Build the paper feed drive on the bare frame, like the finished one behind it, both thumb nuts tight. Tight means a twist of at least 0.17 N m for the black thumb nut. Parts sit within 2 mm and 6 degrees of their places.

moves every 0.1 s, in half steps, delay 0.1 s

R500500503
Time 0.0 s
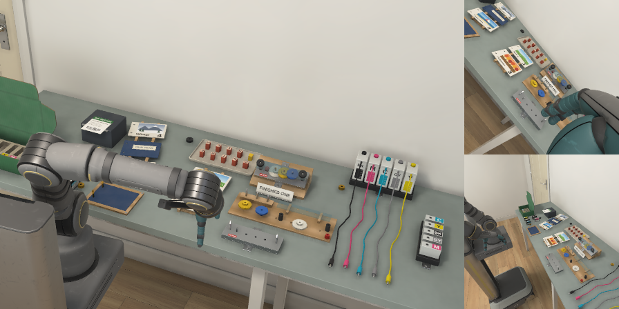C534 R501714494500600500525500597081t513490603i518589604m503590605e421667484

Rm500499500
Ri498500500m500484499
Ri496500500m500463488
Ri496500500m501452468
Ri497500500m502462462
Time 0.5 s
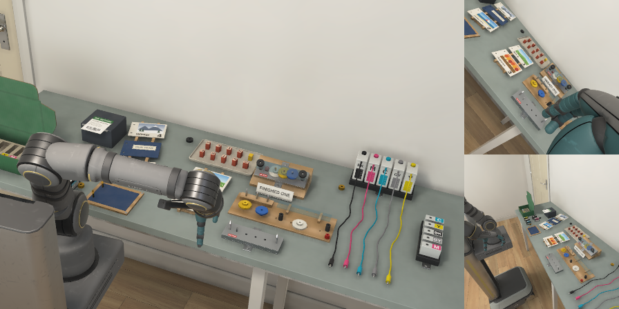C534 R501714494500600500525500597074t513490603i515589604m503564600e421667484

Rm502482471
hold
Rm500498494
Rm500500496
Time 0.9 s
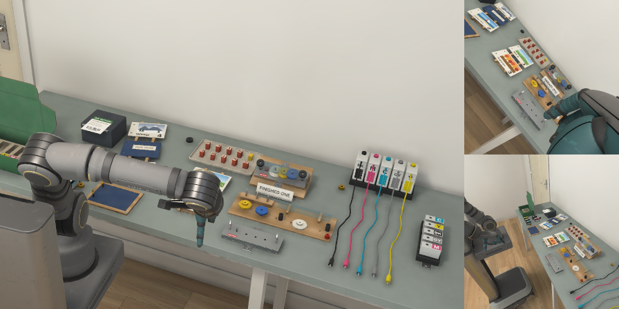C534 R501714494500600500525500597061t513490603i513589604m505537566e421667484

Rm500500497 B502496498
B508485494
R505500503 B516471488
B521459484
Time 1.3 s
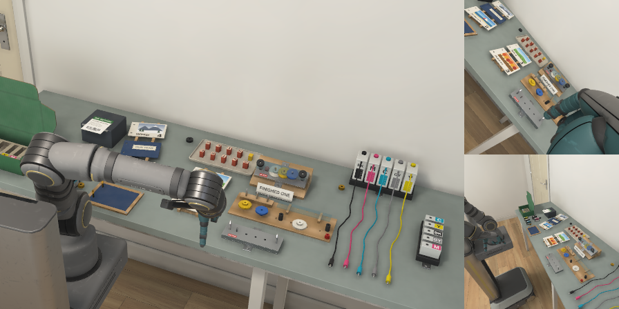C534 R505714494501600500526500596061t513489603i513589604m505537563e424667485

B524453481
B524454481
B521460484
B515471488
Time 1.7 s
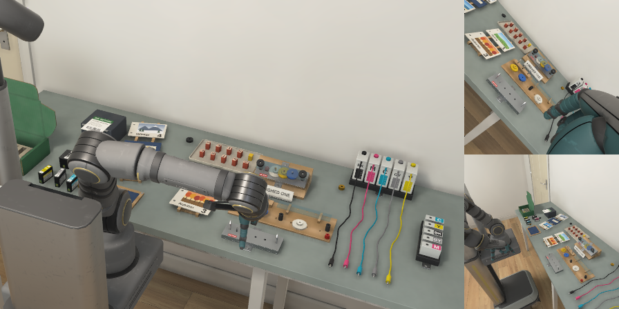C534 R529714494500600500532500595061t513489603i513589604m505537563e448667490

B508485494
hold
hold
hold
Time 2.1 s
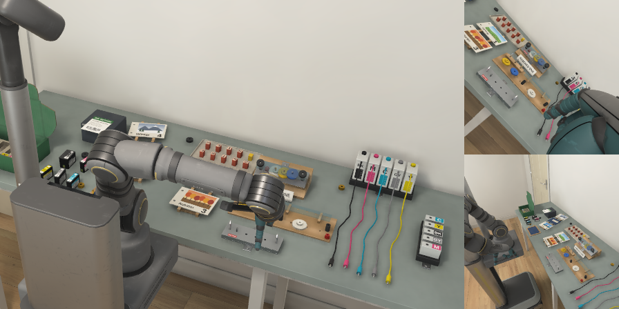C534 R533714493500600500533500594061t513489603i513589604m505537563e452667490

hold
hold
R501498504
R506494511496504501500
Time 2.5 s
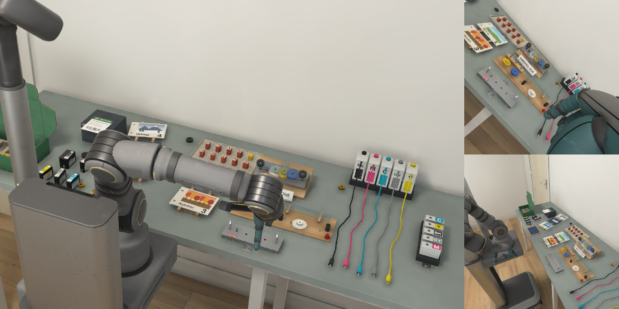C534 R533714493500600500533500594061t513489603i513589604m505537563e452667490

R515490521490510500500e498492517
R526484538483518498500e496488527
R534478555477526498500e496484537
R543476573473532496500e497478551
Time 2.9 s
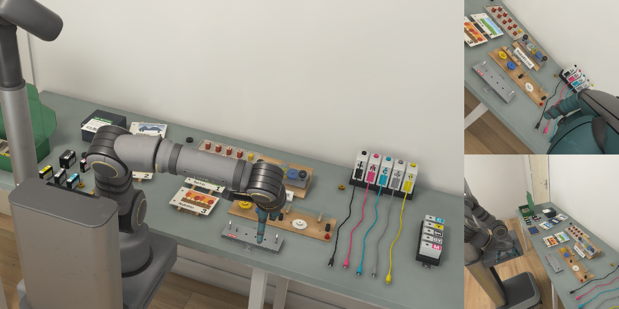C534 R536711498500600491542508590061t513489603i513589604m505537563e452665495

R551478592471536493500e502478563
R556486611472538487500e505478573
R560498632473540483500
R561518652479538481500
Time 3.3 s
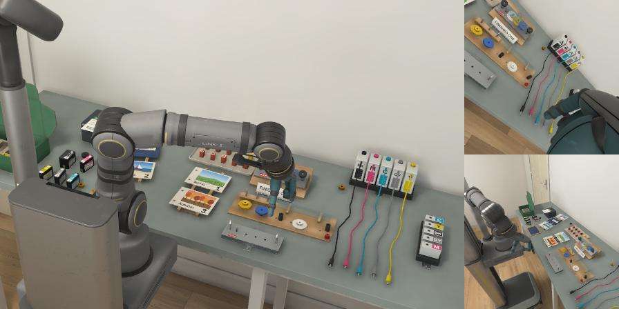C534 R546708516502596473562520576061t513489603i513589604m505537563e453661507

R558540667487534477500
R549562679494528477500
R536584687504522479500
R517604690513516484500e538510579
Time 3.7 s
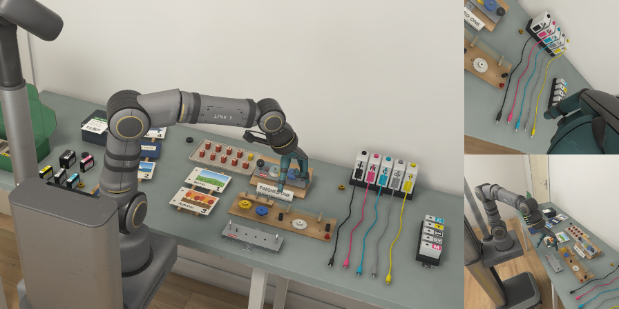C534 R555718547508594467578515561061t513489603i513589604m505537563e458660523

R499618686521512491500e541514567
R480626676527508496500e545518556
R461626665532504505500e543520550
R448612642533502509500e538520541
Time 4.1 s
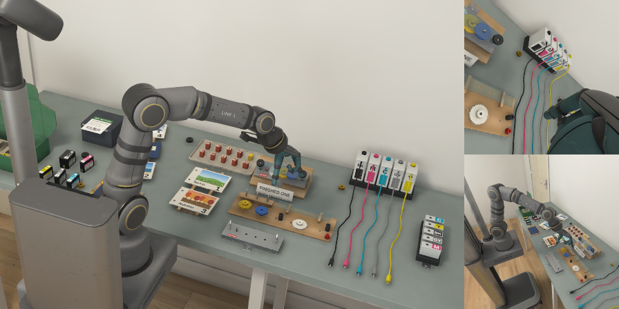C534 R554737575510597477582505557061t513489603i513589604m505537563e464662532

R442596619533500512500e534518532
R444576596528500513500e529514523
R454556571522500511500e523512515
R470534545515500509500
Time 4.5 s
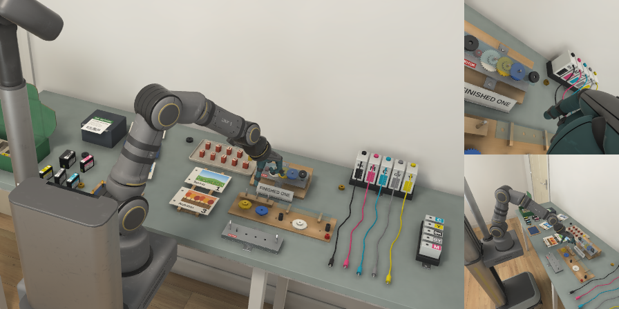C534 R543755598502600496582501557061t513489603i513589604m505537563e471666540

R484516521
R493506508504500502500
R498500501
hold
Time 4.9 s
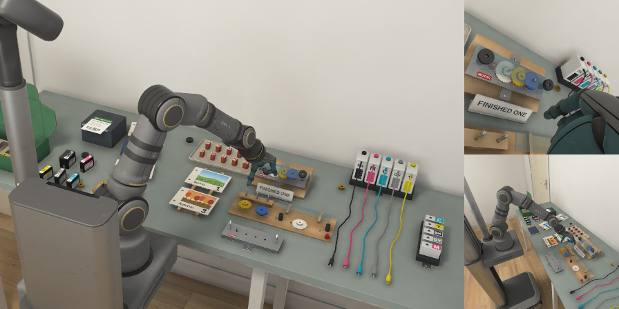C534 R540757601500600500582500557061t513489603i513589604m505537563e472667540

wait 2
R507516505t500501500i500499500
R514534511t500507501i499493501
R521554516t500510499i499489496
R524562520t500513494i500485489
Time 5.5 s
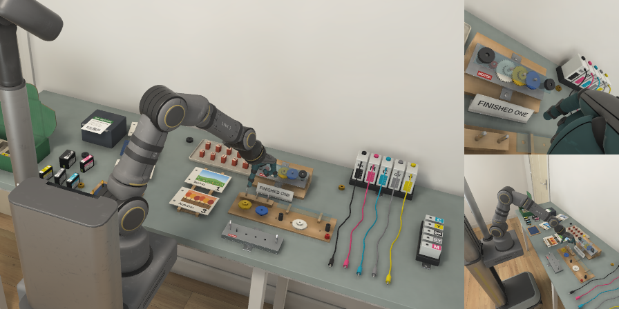C534 R542761602500600500582500557055t513493604i513585605m505537563e475669543

R521560516t500513488i500487487
R516550513t500511488i501490490
R508532507t500511491i501490496
Rt501511496i501490499
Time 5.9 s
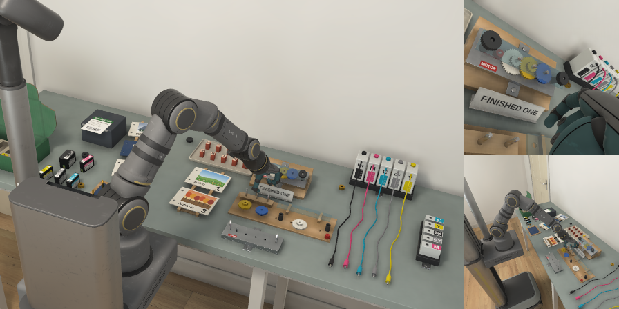C534 R545771605500600500582500557031t513509593i513568592m505537563e479674549

Rt501509498i501488500
Rt501511500i500495500
Rt501508500i501495500
Ri500497500
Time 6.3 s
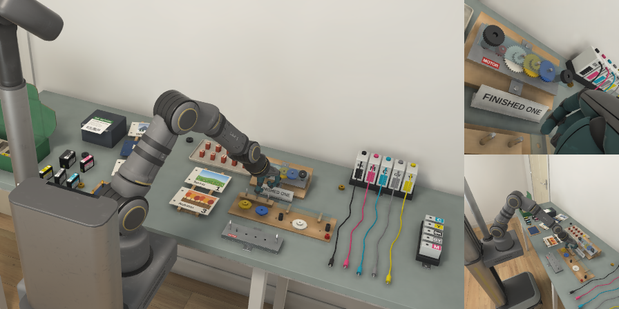C534 R545772605500600500582500557014t514520591i514557592m505537563e480674549

R503506503t500500499i500497499
R509518511t500502498i502490496m500500498
R513534516t500499500i500499500m500500499
R513546516t500502499i500497499
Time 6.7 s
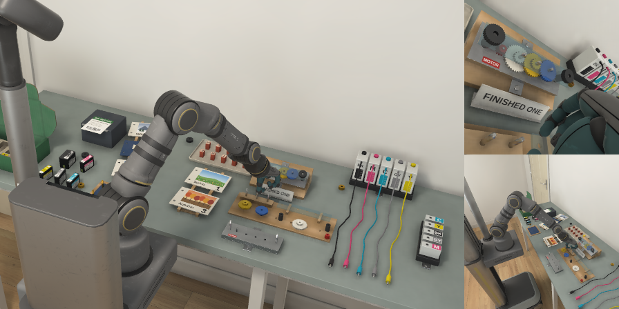C534 R546773605500600500582500557009t514524590i515553591m505537562e480675550

R509548514t500500501i499504502m500500501
R505540509
R503528503
hold
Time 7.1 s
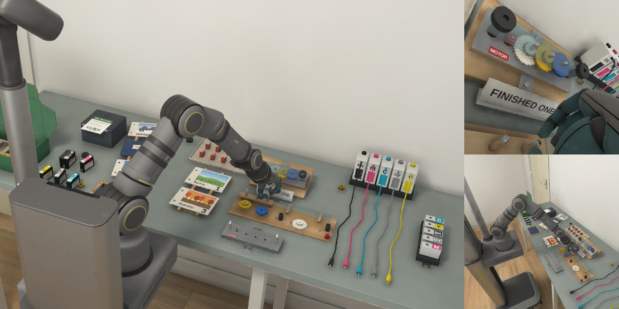C534 R548782608500600500582500557008t514525591i515553591m505537562e484681555

R500506500
hold
hold
hold
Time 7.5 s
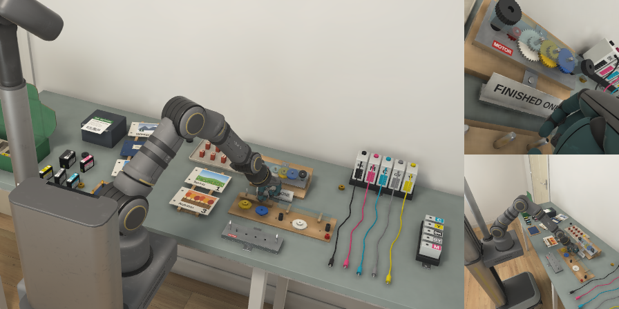C534 R548783608500600500582500557008t514525591i515554592m505537562e484681556

Rt500505500i500495500
hold
Ri501495500
Ri501495500
Rt500502500i501495500
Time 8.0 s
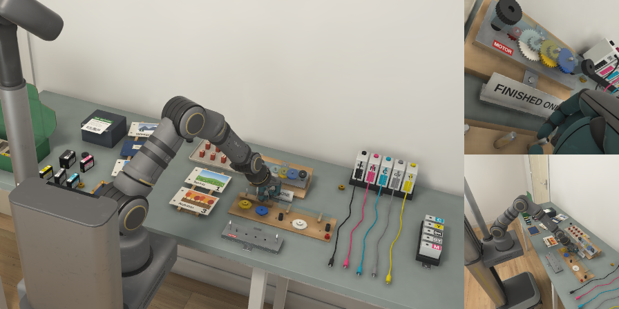C534 R548783608500600500582500557001t514529591i515549592m505537562e484681556

Rt500502500i500495500
Rt500501500i500497500
Rt500501498i500498498
Rt501503497i501496497m500500497
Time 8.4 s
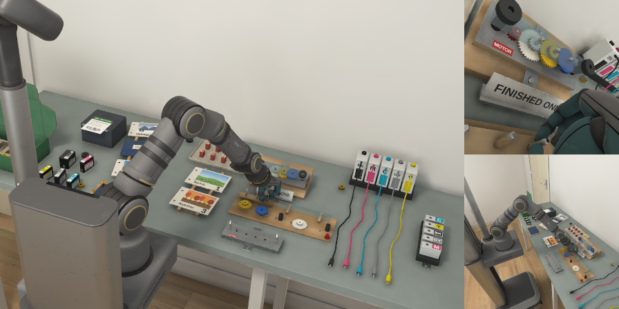C534 R548783608500600500582500557000t514530591i516545593m505537562e484681556

Rt501504497
Rt501505498i501496498
Rm500500497
hold
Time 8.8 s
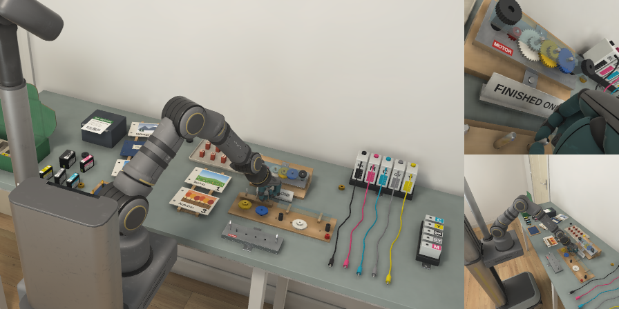C534 R548783608500600500582500557000t515530590i516545591m505537559e484681556

Rm500500497
Rm500500497
hold
R500490500
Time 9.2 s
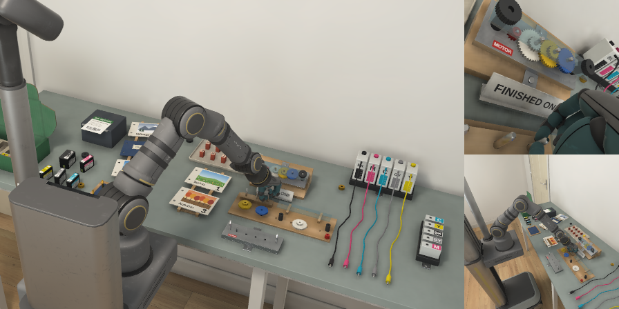C534 R548783608500600500582500557000t515531590i516545592m506537556e484681556

R500470500m500500498
R496450488500496500500
R485438466500488500500
R473444437500480500500
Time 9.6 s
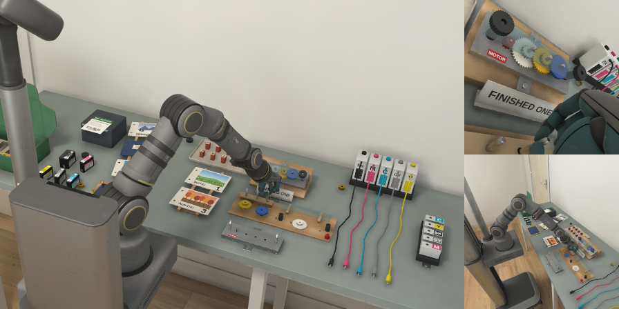C534 R547777607500600500581500558000t515531590i516545592m506537554e483679553

R461466413498472501500m500501499
R454488398498466501500
R453506394500464503500
R454512396501464502500
